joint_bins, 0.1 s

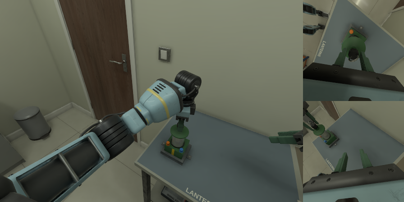R joints 77 62 -57 105 -98 61 -3, 552 -277 264, 49 44 -75, 66 -75 0, 38. L joints 82 -4 -44 51 -139 108 132, 590 41 186, -1 0 -100, 100 8 -1, 40. Torso joints 489. Base. Camera 134 27 629, 77 25 -58, 31 -95 0

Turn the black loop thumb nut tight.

128 128 128 128 128 128 128 87 127 126 132 127 123 129 161 93 128 128 128 128
